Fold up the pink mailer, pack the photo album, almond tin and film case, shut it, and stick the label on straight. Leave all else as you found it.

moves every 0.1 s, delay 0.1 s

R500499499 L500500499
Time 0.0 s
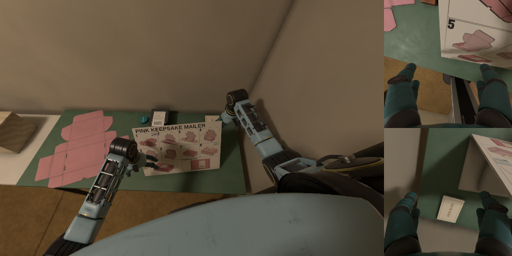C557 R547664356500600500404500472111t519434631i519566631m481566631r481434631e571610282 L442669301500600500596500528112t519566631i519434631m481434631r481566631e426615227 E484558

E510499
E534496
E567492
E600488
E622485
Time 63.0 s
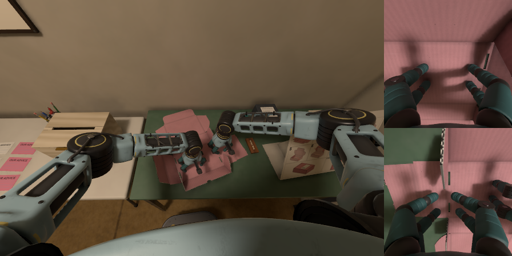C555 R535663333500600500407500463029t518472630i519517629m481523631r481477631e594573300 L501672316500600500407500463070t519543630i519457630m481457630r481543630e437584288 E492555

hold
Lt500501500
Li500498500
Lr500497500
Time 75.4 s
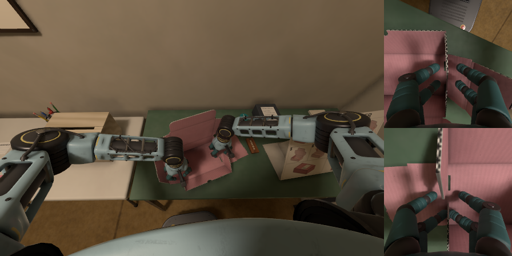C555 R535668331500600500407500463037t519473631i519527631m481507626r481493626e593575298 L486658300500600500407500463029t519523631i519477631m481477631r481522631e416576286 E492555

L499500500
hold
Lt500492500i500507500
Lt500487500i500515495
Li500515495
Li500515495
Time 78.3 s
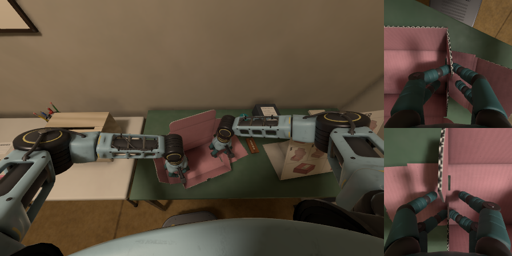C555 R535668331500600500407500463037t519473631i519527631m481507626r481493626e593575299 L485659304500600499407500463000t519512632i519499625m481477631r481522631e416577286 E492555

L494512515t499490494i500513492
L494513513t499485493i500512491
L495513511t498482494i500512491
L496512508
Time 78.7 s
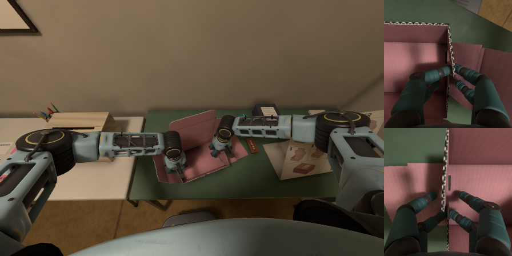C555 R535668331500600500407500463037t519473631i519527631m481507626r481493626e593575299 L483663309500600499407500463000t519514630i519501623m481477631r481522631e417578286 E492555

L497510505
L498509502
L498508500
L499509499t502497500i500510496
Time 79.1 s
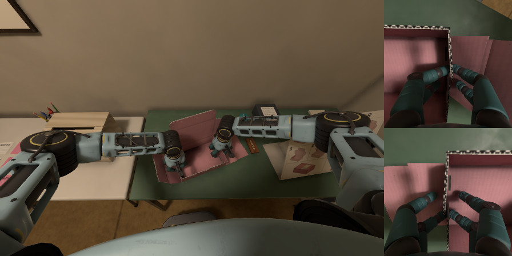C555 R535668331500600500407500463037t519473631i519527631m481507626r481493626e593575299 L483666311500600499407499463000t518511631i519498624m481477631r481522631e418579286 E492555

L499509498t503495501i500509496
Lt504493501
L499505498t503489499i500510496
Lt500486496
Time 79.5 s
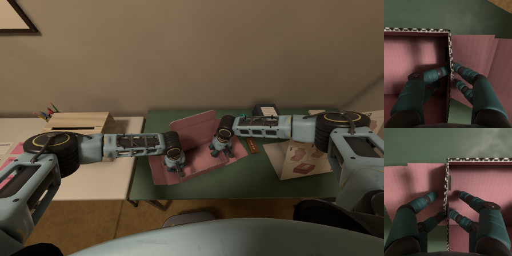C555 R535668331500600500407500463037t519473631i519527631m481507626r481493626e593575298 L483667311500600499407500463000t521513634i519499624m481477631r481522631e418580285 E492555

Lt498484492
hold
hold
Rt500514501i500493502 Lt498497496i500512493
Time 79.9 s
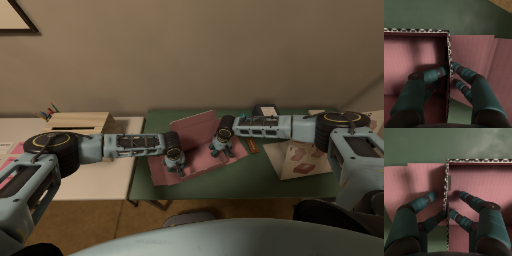C555 R535668331500600500407500463037t519473631i519527631m481507626r481493626e593575299 L483668311500600499407500463000t520511633i519498625m481477631r481522631e419580285 E492555

Ri500485496 Lt497496495i500513492
Rt500515500i500485496 Lt497496494r500501500
Ri500485495 Lt497490493i500512491
Ri500486495 Lt498485493i500512491
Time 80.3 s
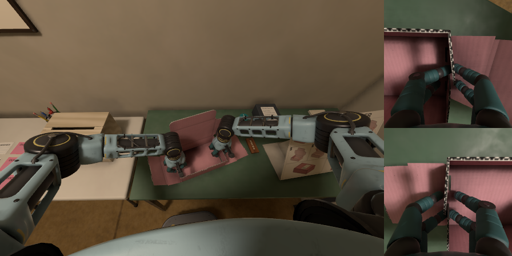C555 R535668331500600500407500463010t519488632i519514629m481507626r481493626e593575299 L483668311500600500407500463000t518515630i519501623m481477631r481522631e418580285 E492555

Ri500488496 Lt499482495r500502501
Ri500488496
hold
hold
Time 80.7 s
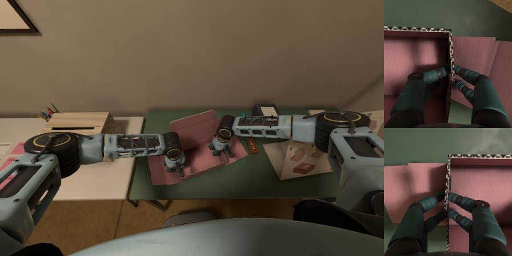C555 R535668331500600500407500463000t519488632i519504626m481507626r481493626e593575299 L483668311500600500407500463000t517512631i519499623m481477631r481522631e418580285 E492555

Rt499504498i500491495
Rt499507497
Rt499509496
Rt499511496
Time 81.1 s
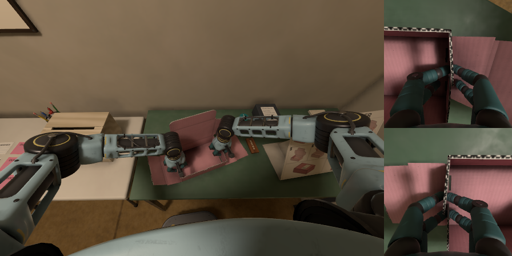C555 R535668331500600500407500463000t518488631i519503626m481507626r481493626e593575299 L483668311500600499407500463000t517512631i519499623m481477631r481523631e418580285 E492555

Rt500512496
Rt500513496 Lt500504500i500489505r500500499
Lt500513499i500489503
Lt500511498i500489504
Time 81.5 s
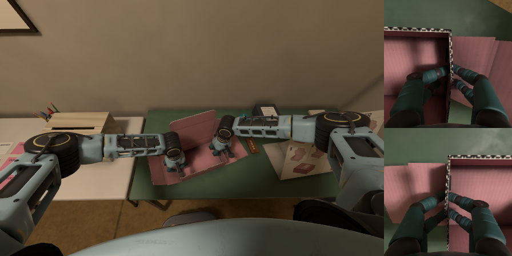C555 R535668331500600500407500463000t518491631i519505627m481507626r481493626e593575299 L483668311500600500407500463006t517515631i519493625m481477631r481522631e419580285 E492555

Lt500513499i500490502
Lt500508500i500490501r500501500
Lt500504501i500490501r500502501
Lt500503502i500490500r500501501
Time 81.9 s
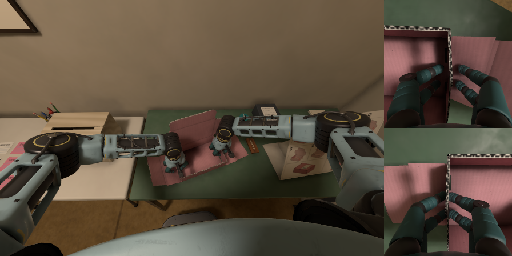C555 R535668331500600500407500463000t518492631i519506627m481507626r481493626e593575299 L483668311500600500407500463029t517526630i519482627m481477631r481522630e418580285 E492555

Lt500503503i500492500
Lt501502504
Lr500499500
Lt501500501
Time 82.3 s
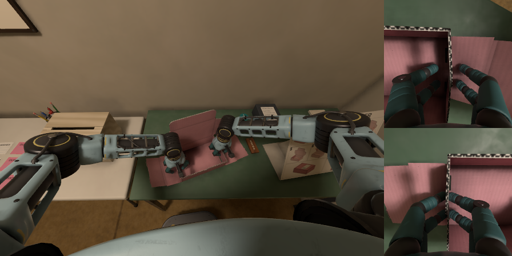C555 R535668331500600500407500463000t518492631i519506627m481507626r481493626e593575299 L483668311500600500407500463037t517528634i519474627m481477631r481523631e418580285 E492555

Lt500498499
Lt499497496
Lt499500495
Lt499502495
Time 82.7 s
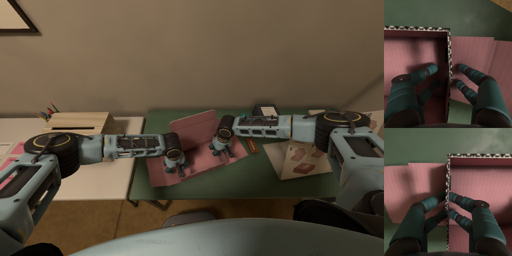C555 R535668331500600500407500463000t518492631i519506627m481507626r481493626e593575299 L483668311500600500407500463035t517525630i519474627m481477631r481523631e419580285 E492555

L500496499t499502496
L500479498t500500501e495489503
L500461498t500499503e490479505
L500447497t501499504i500500502e486472506
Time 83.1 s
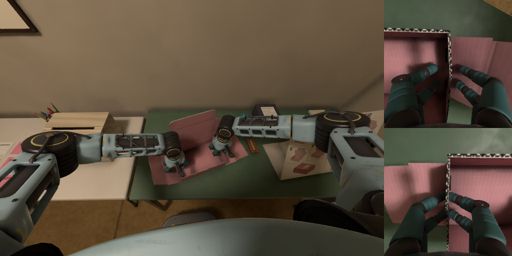C555 R535668331500600500407500463000t518492631i519506627m481507626r481493626e593575298 L483663311500600500407500463037t516527629i519474627m481477631r481522631e417577286 E492555

L498445496501500498500t502500502
L489451493502500493500i500500503
L478459489504500488500i500499502
L469469486506500483500
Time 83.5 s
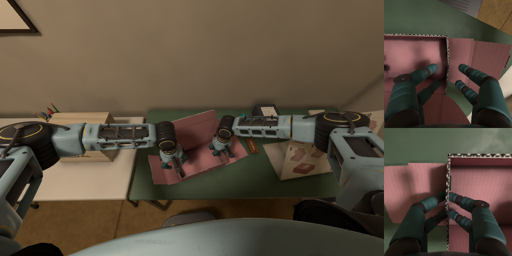C555 R535668331500600500407500463000t518492631i519506627m481507626r481493626e593575298 L480646309507600503407507463037t518527631i519474630m481477631r481522631e406569284 E492555

L468477486507500483500
L477487490505500487500
hold
L497498498500500498500
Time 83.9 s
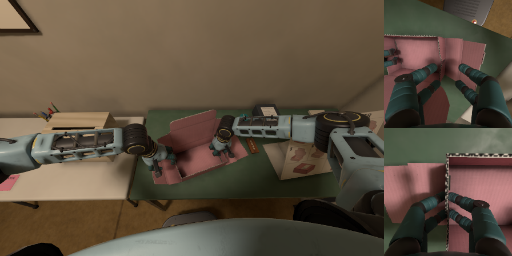C555 R536668331500600500407500463000t518492631i519506627m481507626r481493626e594575299 L472640306523597510410524464038t518527631i519473631m481477631r481522631e392566272 E492555

hold
hold
hold
Li500500501r500501500
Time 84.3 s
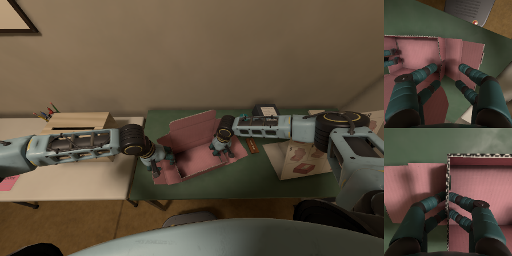C555 R535668331500600500407500463000t518492631i519506627m481507626r481493626e593575299 L472640306523597509410524464038t518527631i519473631m481477631r481522631e391566272 E492555

Lt500507502i500494502m500493502r500508502
Lt500520503i500481504m500478504r500522504
Lt500532502i500469502m500465502r500535502
Lt500532498i500467498m500463498r500536498
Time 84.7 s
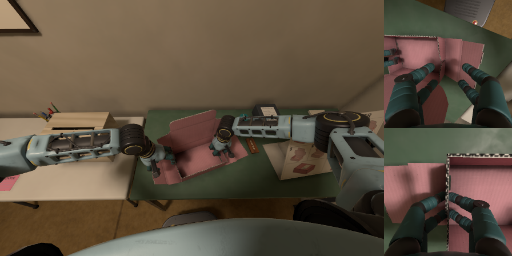C555 R535668331500600500407500463000t518492631i519506627m481507626r481493626e593575299 L472640306522597509410524464070t518544634i519458634m481461635r481539635e392566272 E492555

Lm500473496r500527496
Li500487497
hold
hold
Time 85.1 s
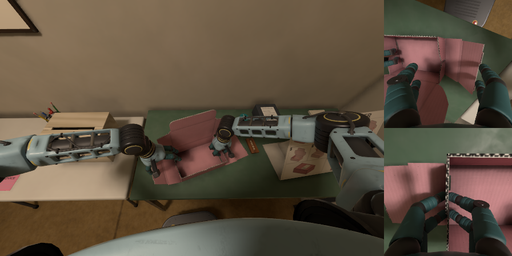C555 R535668331500600500407500463000t518492631i519506627m481507626r481493626e593575299 L472640306523597509410524464112t518565631i519435631m481435631r481565631e392566272 E492555

L494502497501500498500t500493500i500507500m500507500r500493500
L487504494502500496500t500488500i500512500m500512500r500488500
L481506492502500495500m500512500r500488500
L479506490502500494500t500489500i500511500m500511500r500489500
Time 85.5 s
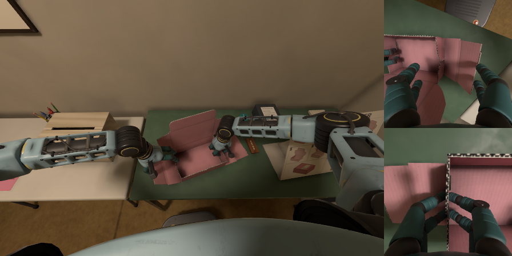C555 R535668331500600500407500463000t518492631i519506627m481507626r481493626e593575299 L469641304526596511411528464095t518555631i519444631m481444631r481556632e388566267 E492555

L479506491502500494500t500489500i500511500m500511500r500489500
L480506491502500494500t500489496i500511497m500511497r500489497
L480506491503500494500t500489490i500511492m500511492r500489492
L480507491502500494500t500485483i500513486m500513486r500487486
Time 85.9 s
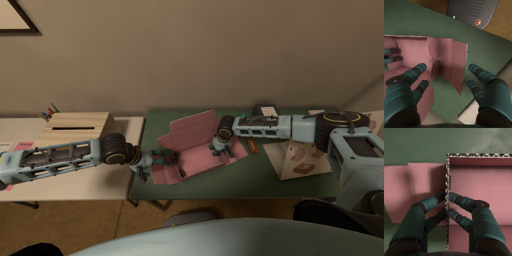C555 R535668331500600500407500463000t518492631i519506627m481507626r481493626e593575299 L462643302533594513413535465069t518542628i519456629m481457629r481544629e382566258 E492555

L479506491503500494500t500486484i500515483m500515483r500485483
L480506491502500494500t501493494i500509494m500509494r500491494
L480506491502500494500t501495499i500512496m500512496r500488496
L480506491502500495500t500499499i500503497m500503497r500497497
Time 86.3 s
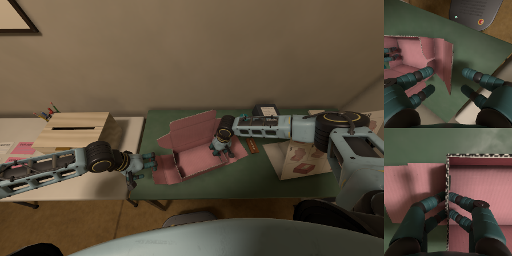C555 R536668331500600500407500463000t518492631i519506627m481507626r481493626e593575299 L455645299539591515416542466044t518529615i519470617m481470617r481530617e378564248 E492555

L479507492502500495500t500493495i500510495m500510495r500490495
L480507491502500495500t500499496i500499495m500499495r500501495
L484509493502500494500t500497498i500504497m500504497r500496497
L488511494502500495500t500492495i500513491m500512491r500487491
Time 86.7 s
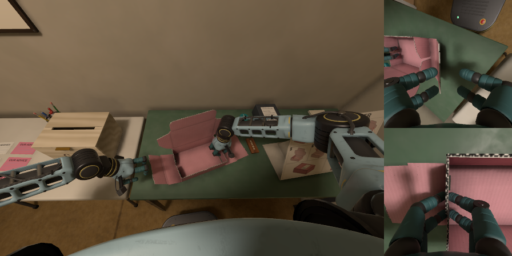C555 R536668331500600500407500463000t518492631i519506627m481507626r481493626e593575299 L449648296545587518419548467035t519526611i519475613m481475612r481525613e376562241 E492555

L493513496502500496500t500502500i500498499m500497499r500502499
L497514498502500497500t500504501
L500514499502500497500m500491503
L501514500501499497500
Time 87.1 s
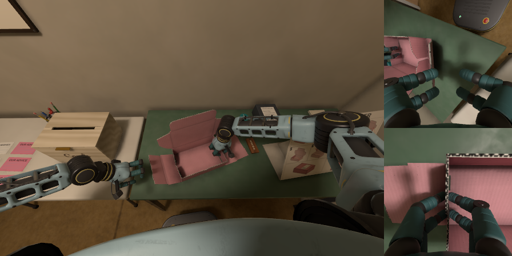C555 R536668331500600500407500463000t518492631i519506627m481507626r481493626e593575299 L447652296549585519421552469034t519526611i519476611m481475611r481524611e375562239 E492555

L501513500501499497500
L501513500501500497500
L501509499501500498500
hold
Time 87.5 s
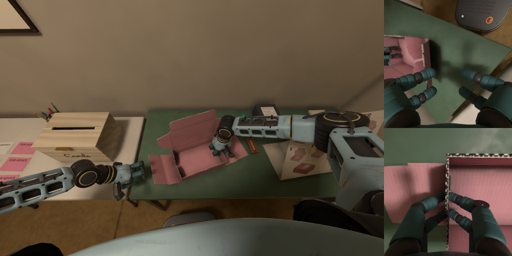C555 R536668331500600500407500463000t518492631i519506627m481507626r481493626e593575299 L447657296552583521423556469038t519527612i519473611m481473612r481527611e376565241 E492555

hold
hold
L503507502e503502511
L506515504500501500500e505507516
L508521507
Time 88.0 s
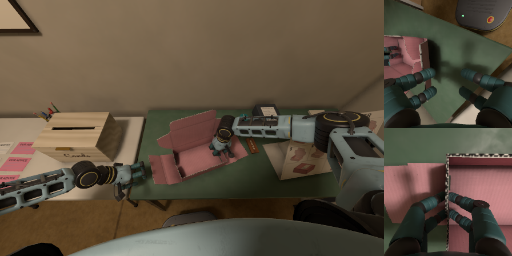C555 R536668331500600500407500463000t518492631i519506627m481507626r481493626e593575299 L448658296552583521423556469038t519527612i519473611m481473612r481527611e377566243 E492555

L509522507500502500500
L510516506
L512507505
L524490509502500497500
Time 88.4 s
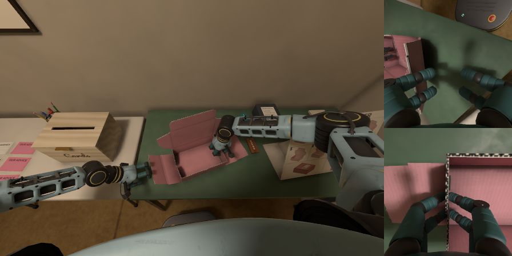C555 R536668331500600500407500463000t518492631i519506627m481507626r481493626e593575299 L451665298553583520423556470038t519527612i519473611m481473612r481527611e379569248 E492555

L537475513503500494500
L545468516503500494500
L546470517
L546476517500500500500
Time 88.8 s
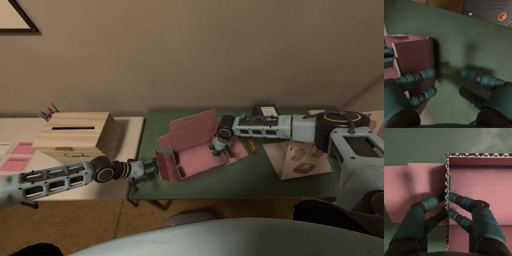C555 R536668331500600500407500463000t518492631i519506627m481507626r481493626e593575299 L462657303557579522426561472038t519527612i519473611m481473612r481527611e382571253 E492555

L545482516499500503500
L543489515498500505500
L540495514498499506500
L534502512498500505500
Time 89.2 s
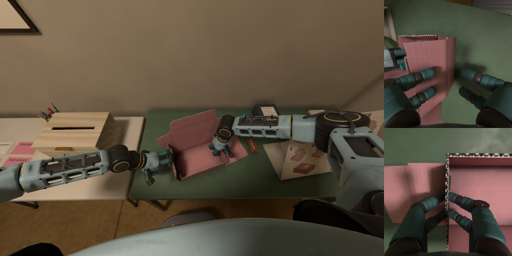C555 R535668331500600500407500463000t518492631i519506627m481507626r481493626e593575299 L477652309554581520424558471038t519527612i519473611m481473612r481527611e389575263 E492555

L527507510498500506500
L518512506498500508500e524507523
L513514504497500511500
L508515502495500514500i500499501m500498501
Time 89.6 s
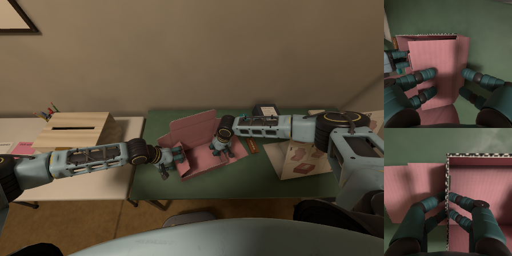C555 R536668331500600500407500463000t518492631i519506627m481507626r481493626e593575299 L485655312548586518420551469038t519527612i519473611m481474611r481527611e397578271 E492555

L506516501494500516500i500499501
L503516500494500516500i500499501m500498501
L501517499494500516500i500499501
L499517499494500517500
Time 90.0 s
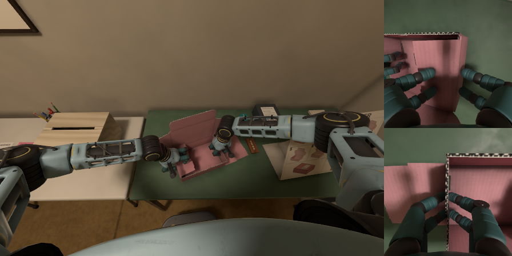C555 R535668331500600500407500463000t518492631i519506627m481507626r481493626e593575299 L487660312532594512412535466039t519527612i519473612m481473612r481527611e405580278 E492555

L498517499493500520500
L497518498492500522500
L496517497492500521500
L496513498494500515500
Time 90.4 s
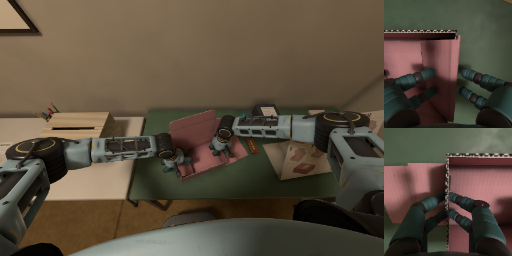C555 R535668331500600500407500463000t518492631i519506627m481507626r481493626e593575299 L486666312510599504407511465039t519527612i519472612m481472612r481527611e416581284 E492555

L498506498497500508500
hold
hold
hold
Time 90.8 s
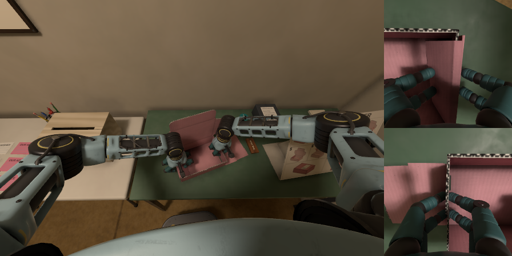C555 R535668331500600500407500463000t518492631i519506627m481507626r481493626e593575299 L485668311501600500407501464039t519527612i519472612m481472612r481527611e420582285 E492555

L500502494501500501500t500497498m500499500r500497498
L502503489502500501500m500499500
L503504485504500501500t500497498m500501500
L503504484505500501500t500497499m500501500r500497499
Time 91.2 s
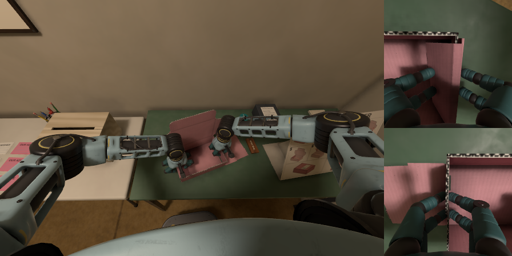C555 R535668331500600500407500463000t518492631i519506627m481507626r481493626e593575298 L485669310499600501407500464037t519525610i519472612m481472612r481525610e420582285 E492555

L503504486505500502500t500497499m500501500r500496499
L503503487505500502500t500495500m500499500r500495500
L502503489506500502500t500495500m500499500r500495500e503500501
L500503491506500502500t500495500r500495500
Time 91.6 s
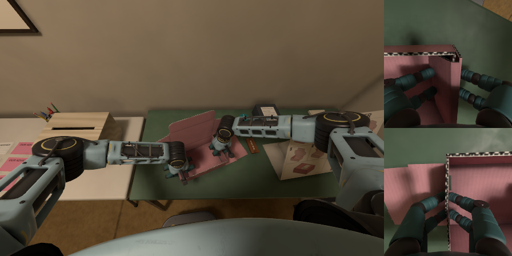C555 R535668331500600500407500463000t518492631i519506627m481507626r481493626e593575298 L486670305497600507407500464033t519521609i519472613m481473612r481521609e421583284 E492555

L499503494506500502500t500495500r500495500
L498503496505500502500t500495500r500495500
L498503498505501502500t500495500r500495500
L498503499t500495500r500500499
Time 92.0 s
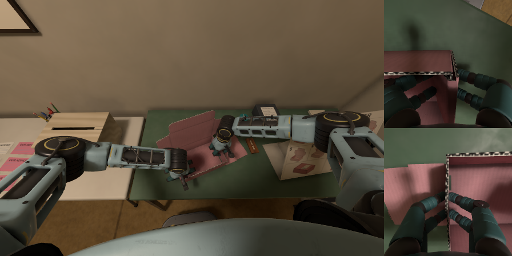C555 R535669331500600500407500463000t518492631i519506627m481507626r481493626e593575299 L486671304495599514407500464027t519515609i519472613m481472612r481516609e421583284 E492555

L498503499t500498498i500505498m500505498r500496497
L498503499501500501500t500494495i500515493m500514493r500489492
L499503499t500491491i500523487m500522487r500483486
L499503499t500490492i500523486m500520487r500484487
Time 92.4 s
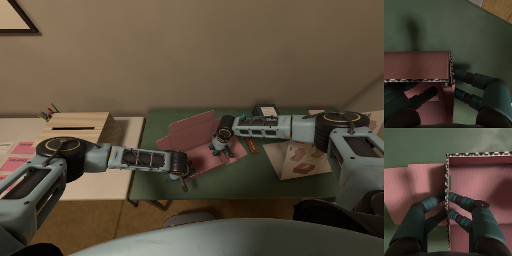C555 R535669331500600500407500463000t518492631i519506627m481507626r481493626e593575299 L486672304494599516407500464020t519511607i519475611m481478609r481512607e421584284 E492555

L499503499i500521488m500516490
L500503499t500494496i500514492m500511494r500487490
Lt500491497i500509493m500509494r500486493
hold
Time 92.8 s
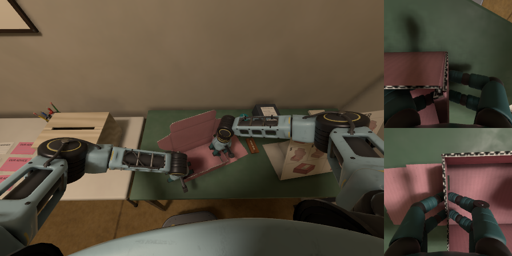C555 R535668331500600500407500463000t518492631i519506627m481507626r481493626e593575299 L485673304494598516407500464004t519506604i519486606m481487605r481506603e422584284 E492555

Lm500509493
Lm500510492r500486491
L501501500i500511491m500511491
hold
R498501499 L499501501500501500500
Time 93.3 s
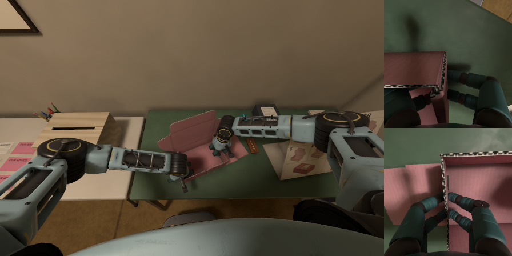C555 R536669331500600500407500463000t518492631i519506627m481507626r481493626e593575299 L485673304494598516407500464003t519503605i519484607m481485606r481504605e422584284 E492555

R495501497500502500500 L494501502500502500500
R488502495500504500500 L485501503500504500500
R480502492499507500500 L473501505500507500500
R471501489499510500500 L462501507500510500500
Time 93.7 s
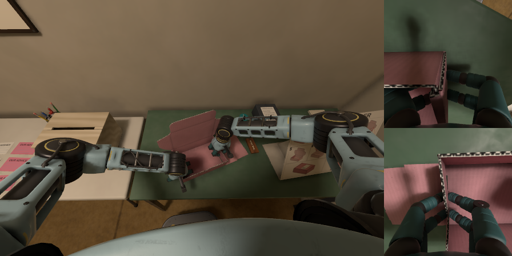C555 R533669330500600500406500466000t518492631i519506627m481507626r481493626e591576299 L482673304495598517406501466003t519503605i519483607m481484606r481503605e417583283 E492555

R463501487500512500500e476508509 L452501509499513500500
R458501485500514500500 L448501511499514500500
R456501484500514500500 L446501511499515501500
R457501485500514500500 L449501511500514501500e469480488
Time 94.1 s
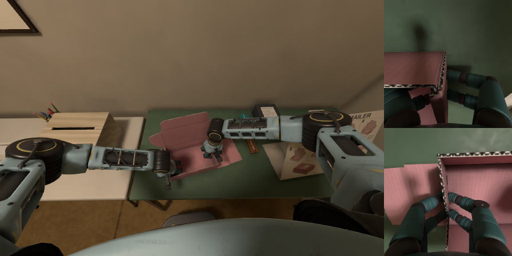C555 R522669326501600500402501479000t518492631i519506627m481507626r481493626e583579302 L468673308497598517402501480003t519502605i519483607m481484606r481503605e406577280 E492555

R461501486500513501500 L454501510500513501500e474481489
R467501488500511501500 L462501509500511500500
R476501491500508501500 L472501506500508500500
R485501494 L482501504500505500500i500513492m500513490r500488489
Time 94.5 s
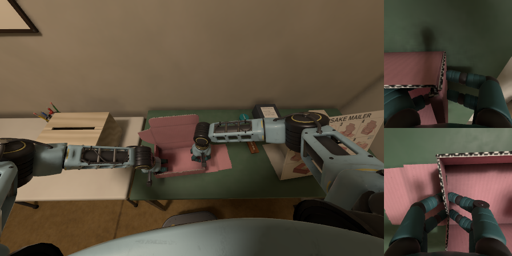C555 R509669322500600500400500493000t518492631i519506627m481507626r481493626e575582303 L454673311500598518400501494003t519502605i519483607m481484606r481503605e398572276 E492555

R492501497
hold
hold
hold
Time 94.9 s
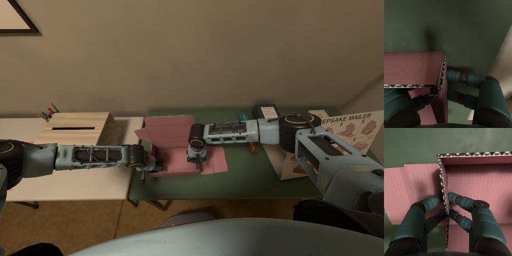C555 R507669321500600500400500496000t518492631i519506627m481507626r481493626e574582303 L451673312500598518400501497003t519502605i519483607m481484606r481503605e397571275 E492555

Rt500499500i500494497m500494497r500506497
Rt500501500i500499500m500501500r500501500
Rt500498500i500502500m500502500r500498500
Rt500497499i500505500m500504500r500496500
